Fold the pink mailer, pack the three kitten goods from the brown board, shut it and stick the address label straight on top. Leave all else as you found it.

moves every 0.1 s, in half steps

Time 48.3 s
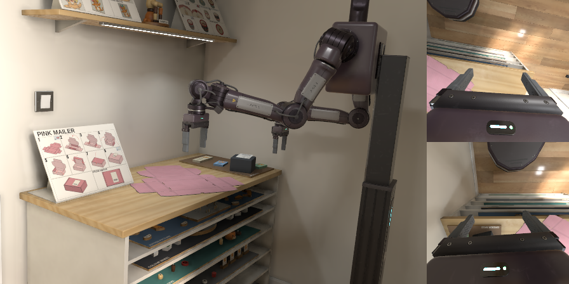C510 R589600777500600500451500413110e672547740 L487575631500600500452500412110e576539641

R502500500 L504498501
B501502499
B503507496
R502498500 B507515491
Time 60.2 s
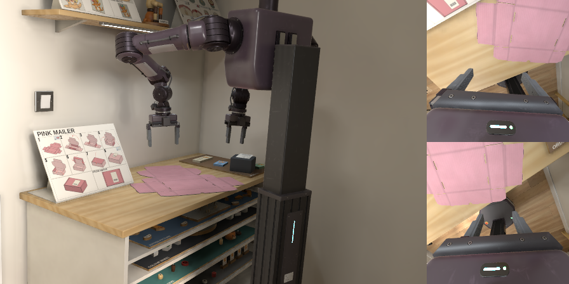C510 R530586737495600497589506545064e605509752 L452586697506600503589494546110e426488630

R501526496e496530501 L502526498e501530504
R500538498e498538502 L502536498e501540504
R500546500e498542500 L500546498e501544506
R502550500e498546498 L500550498e503546507
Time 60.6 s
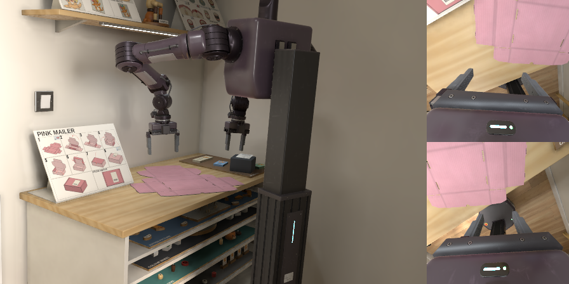C510 R530594736494600497589506545064e605517752 L452594696506600503589494546110e426496630

R502544498e498542500 L502544498e501544504
R502540498e498540502 L502538498e501542504
R502538498e498542502 L502538498e501542504
R502538498e498544500 L500538498e501542504
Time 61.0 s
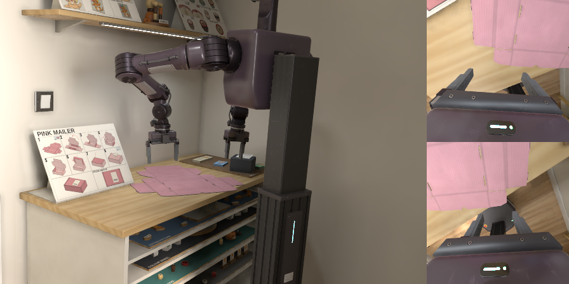C510 R530604736494600497589506545064e605526752 L452604697506600503589494546110e426505631

R500538498e496542499 L502538498e501542504
R500538498e496540501 L502538498e501540504
R500540498e498540502 L500540498e501542504
R502538498e498540502 L500538498e501542504
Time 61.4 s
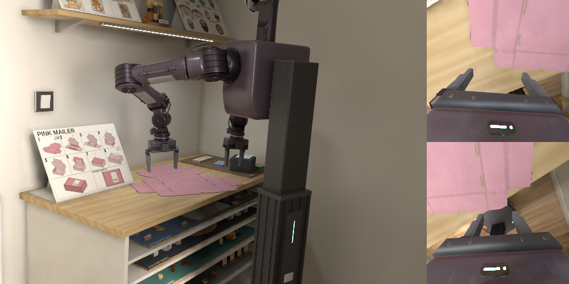C510 R530613736494600497589506545064e605535751 L452613697506600503589494546110e426514631

R502538498e498542502 L500536498e501540504
R502540498e498544500 L502538498e501542504
R500536498e498542502 L502536498e501542504
R500526500e495536503 L500526498e500536502
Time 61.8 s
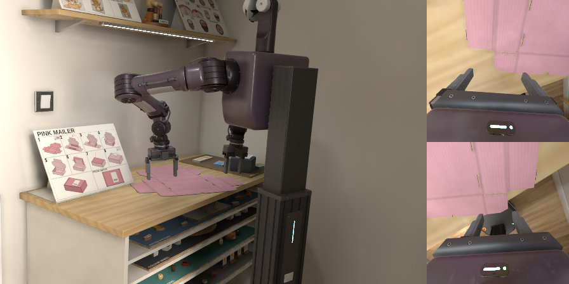C510 R530622736494600497589506545064e605544752 L452622696506600503589494546110e426523631

R500512500e497520504 L500512498
hold
hold
hold
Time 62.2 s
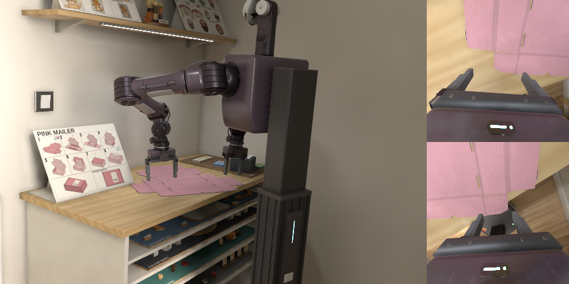C510 R530623736494600497589506545064e605547752 L452623696506600503589494546110e426526630

hold
hold
R500506498 L502506500
R502518498e498520500 L502518498e501520506
R502528498e498532500 L500528498e501532504
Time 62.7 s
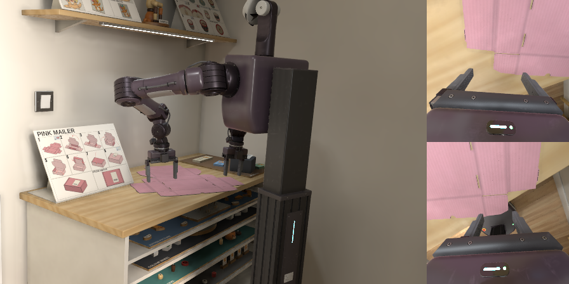C510 R530625736494600497589506545064e605548752 L452625697506600503589494546110e426527630

R502528498e498532502 L500528498e500532502
R500516498e498518502 L500516500e501518504
hold
hold
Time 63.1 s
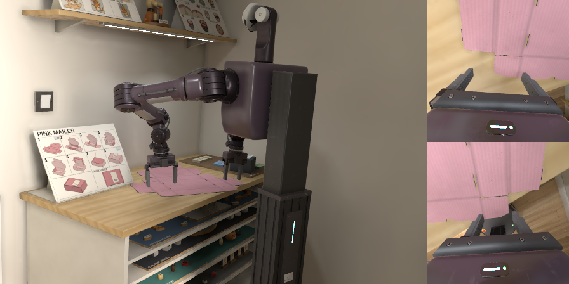C510 R530629736494600497589506545064e605553752 L452629697506600503589494546110e426532630

hold
hold
L502500498500500500460
R502508498 L506508499500500500460
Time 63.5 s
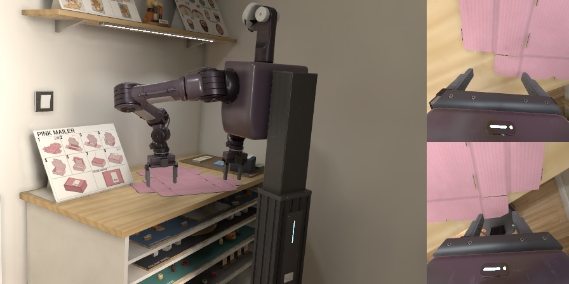C510 R530629736494600497589506545064e605553752 L452629697506600503589494546110e426532630

R503518496e500498502 L511518498500500500460
R505522495e499494504 L513520498
R505520497e499496504 L513520498500500502468
R505520497500498500500e497496504 L513522498
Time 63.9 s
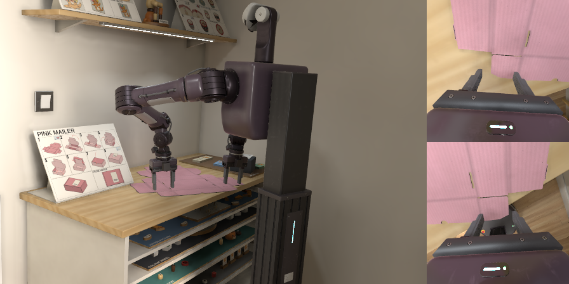C510 R531634736494600497589506545064e605552752 L455634697505600502589494546070e426534632

R505520497e497496504 L511522498502500500500
R505520497e498498502 L511520498
R505522495e498498502 L511520498
R503524496 L508524500
